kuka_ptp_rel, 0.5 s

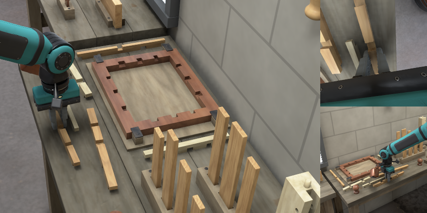R joints -1 11 113 0 55 -71, 705 15 717, 0 0 -100, -95 32 0, 15. Camera 139 -931 1662, 55 55 -63, 74 -67 5

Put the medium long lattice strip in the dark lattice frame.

PTP_REL {A1 0.04, A2 -0.87, A3 -2.49, A4 0.13, A5 3.31, A6 7.71}
GRIP(0.0)
